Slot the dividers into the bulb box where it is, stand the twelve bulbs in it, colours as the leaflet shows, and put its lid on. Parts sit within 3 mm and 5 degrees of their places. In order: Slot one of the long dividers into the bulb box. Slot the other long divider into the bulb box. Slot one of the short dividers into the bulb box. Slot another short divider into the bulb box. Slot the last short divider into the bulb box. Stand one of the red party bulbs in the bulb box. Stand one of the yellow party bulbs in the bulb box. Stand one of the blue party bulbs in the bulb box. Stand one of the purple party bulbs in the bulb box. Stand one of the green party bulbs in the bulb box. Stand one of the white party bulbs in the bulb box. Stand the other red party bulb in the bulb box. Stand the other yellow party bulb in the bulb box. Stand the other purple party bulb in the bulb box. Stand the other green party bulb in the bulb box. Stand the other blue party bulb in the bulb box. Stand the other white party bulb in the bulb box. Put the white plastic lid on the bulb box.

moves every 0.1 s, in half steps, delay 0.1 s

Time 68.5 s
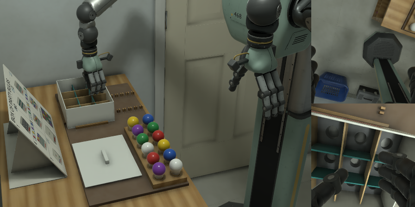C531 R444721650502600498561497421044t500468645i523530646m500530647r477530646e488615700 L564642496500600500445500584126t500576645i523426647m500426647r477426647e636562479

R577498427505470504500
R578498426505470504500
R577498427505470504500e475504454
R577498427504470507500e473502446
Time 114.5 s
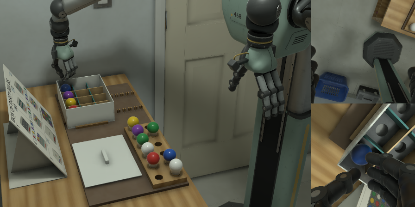C531 R409719676500600500590500455009t500486644i523513646m500514646r477513646e478616678 L564642496500600500445500584126t500576645i523426647m500426647r477426647e636563479

R507500500
R514506503
R518508505
R517508508
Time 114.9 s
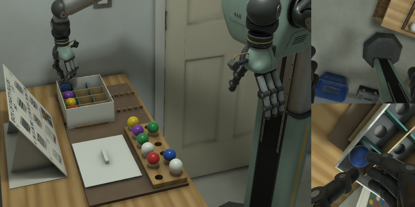C531 R410720676500600500590500456010t500485645i523513647m500513646r477513647e479616680 L564642496500600500445500584126t500576645i523426647m500426647r477426647e636563479

R512504504
hold
R504502500
R504510500
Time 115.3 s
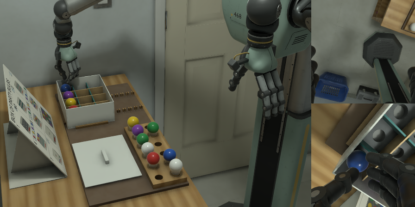C531 R412722677500600500590500455009t500485645i523513647m500513646r477513647e480616682 L564642496500600500445500584126t500576645i523426647m500426647r477426647e636563479

R503516498
R502514499
R503508501
hold
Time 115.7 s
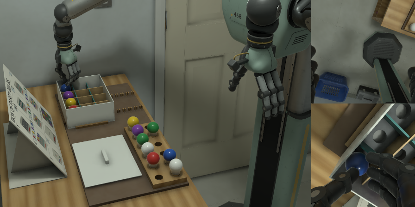C531 R412725677500600500590500455009t500485645i523513647m500513646r477513647e480618681 L564642496500600500445500584126t500576645i523426647m500426647r477426647e636563479

R504498500
hold
hold
R503500501
R503502501
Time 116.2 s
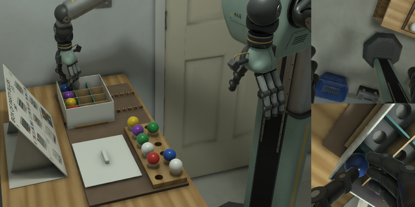C531 R412726677500600500590500455009t500485645i523513647m500513646r477513647e480619681 L564642496500600500445500584126t500576645i523426647m500426647r477426647e636563479

R502504499
R503504498
R504506500
R504496500
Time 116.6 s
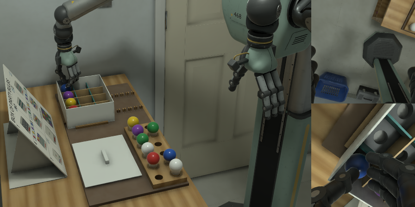C531 R412727677500600500589500455009t500486645i523513647m500513646r477513647e479620680 L564642496500600500445500584126t500576645i523426647m500426647r477426647e636563479

R504496500
hold
hold
hold
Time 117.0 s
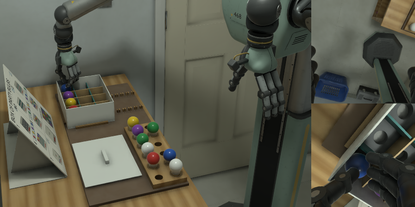C531 R412727677500600500589500455009t500485645i523513647m500513646r477513647e479620680 L564642496500600500445500584126t500576645i523426647m500426647r477426647e636563479

hold
R505498497
R506498494
R506498491
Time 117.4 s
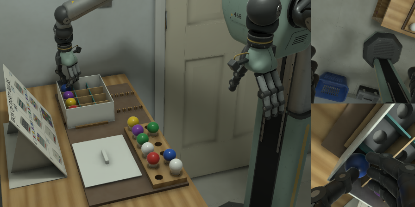C531 R412727676500600500590500455009t500485645i523513647m500513646r477513647e480619680 L564642496500600500445500584126t500576645i523426647m500426647r477426647e636563479

R506498491
hold
R504496500
R503484501
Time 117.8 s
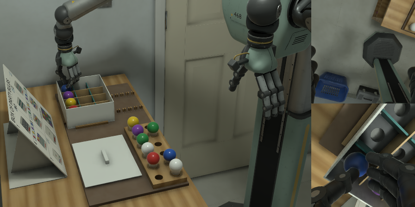C531 R413727675500600500590500456009t500485645i523513647m500513646r477513647e480619681 L564642496500600500445500584126t500576645i523426647m500426647r477426647e636563479

R503470501
R504464500
R504468500
R504480500
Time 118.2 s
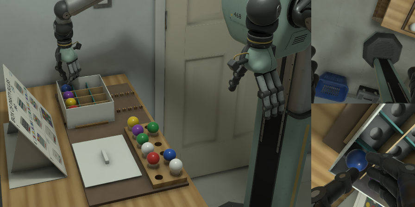C531 R413721675500600500590500456009t500485645i523513647m500513646r477513647e480616683 L564642496500600500445500584126t500576645i523426647m500426647r477426647e636563479

hold
hold
hold
R519500485500506500500t500498500i500502499m500502500r500501499
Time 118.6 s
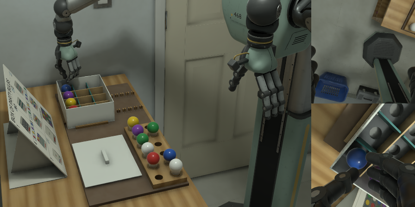C531 R413720675500600500590500456009t500485645i523513647m500513646r477513647e480615684 L564642496500600500445500584126t500576645i523426647m500426647r477426647e636563479

R542500468500512500500t500495500i500505499m500505500r500505499
R562496453500516500500t500492500i500508500m500509500r500508500
R578496440500520500500t500489500i500511500m500511500r500511500
R585498433499524498500t500488500i500512500m500512500r500512500
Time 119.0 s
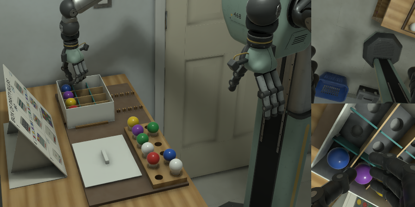C531 R425720666500600501584501446024t500479645i523520647m500520646r477520647e485613694 L564642496500600500445500584126t500576645i523426647m500426647r477426647e636563479

R589498431499524498500t500489500i500511500m500511500r500511500
R586500430499524498500t500492500e511496517
R586500430497524499500e507494510
R587498432499524498500
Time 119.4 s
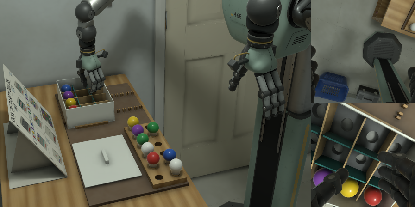C531 R441720653500600500574501433044t500469645i523530647m500530646r477530647e487612698 L564642496500600500445500584126t500576645i523426647m500426647r477426647e636563479

R589498431499524498500
R586498430499524498500
R589498431499526498500
R589500431499524498500
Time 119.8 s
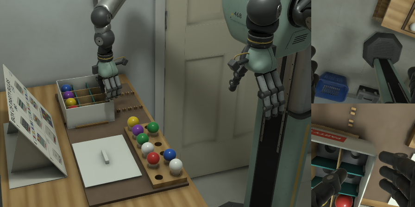C531 R460719638500600500561500420046t500467645i523531647m500531646r477531647e487613698 L564642496500600500445500584126t500576645i523426647m500426647r477426647e636562479

R587500432499524498500e478508459
R587498432499524498500
R589498431500526500500
R590498433502526499500
